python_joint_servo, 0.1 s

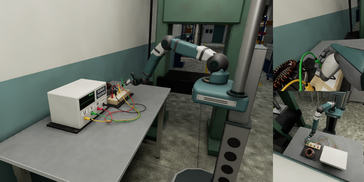R joints 12 68 84 -41 73, 794 -125 98, 78 41 -46, 47 -88 0, 2, tips 18 34 106, 18 57 108, 7 45 63. Torso joints 707. Base. Camera -16 1090 572, 45 -83 -34, -87 -49 2
arm.servo_j([0.218, 1.192, 1.473, -0.715, 1.266])
arm.gripper.move(0.002)
arm.move_thumb(0.018, 0.034, 0.106)
arm.move_index(0.018, 0.057, 0.108)
arm.move_middle(0.007, 0.045, 0.063)
torso.move(0.707)
base.move(0.000, 0.000, 0.000)

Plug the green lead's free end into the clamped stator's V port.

arm.servo_j([0.219, 1.211, 1.461, -0.725, 1.272])
arm.gripper.move(0.000)
arm.move_thumb(0.018, 0.038, 0.104)
arm.move_index(0.019, 0.052, 0.105)
arm.move_middle(0.007, 0.045, 0.062)
